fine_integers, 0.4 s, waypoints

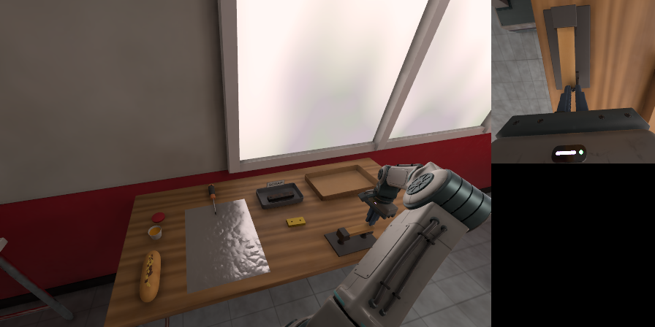R 392 -516 100, -2 1 -100, 100 -1 -2, 8. Base. Camera 8 125 768, 78 -24 -57, -29 -96 0
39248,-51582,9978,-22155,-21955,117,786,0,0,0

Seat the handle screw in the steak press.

39358,-51609,9840,-22219,-21888,104,3,1,0,0
